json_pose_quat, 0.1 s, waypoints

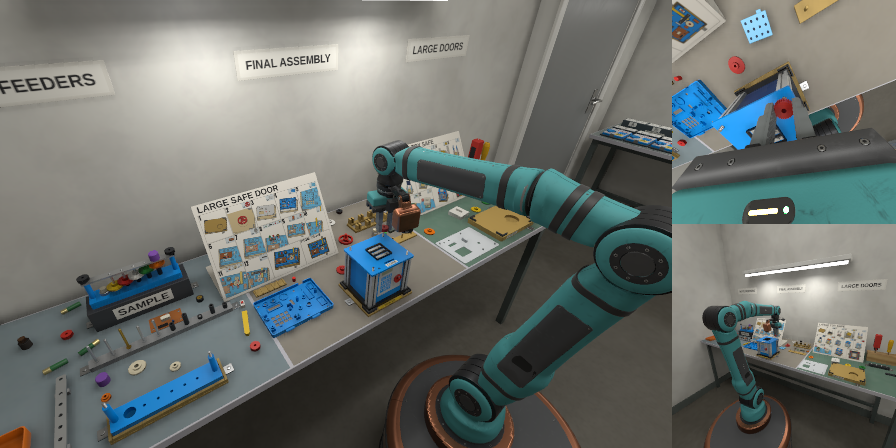R 473 -52 188, 0 0 -100, -46 -89 0, 23. Base. Camera 13 672 771, 56 -61 -56, -73 -68 1
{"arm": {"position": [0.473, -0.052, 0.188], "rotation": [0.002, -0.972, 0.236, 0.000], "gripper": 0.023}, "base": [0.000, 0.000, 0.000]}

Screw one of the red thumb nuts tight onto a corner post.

{"arm": {"position": [0.473, -0.053, 0.182], "gripper": 0.000}}
